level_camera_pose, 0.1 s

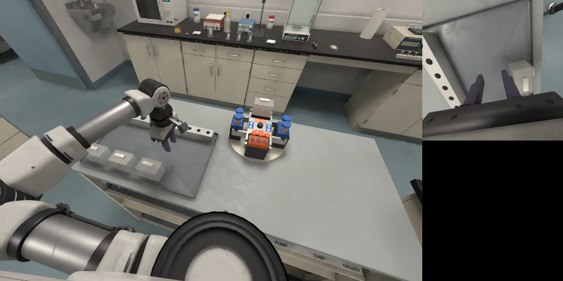R -154 480 383, 0 100 0, -29 0 -96, 36. Base. Head 6 50. Camera 609, 0 77 64, 100 0 0
R461620346500600500471500404036 B500500500 E500500

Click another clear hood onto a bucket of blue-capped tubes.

R450623339499600499470499405036
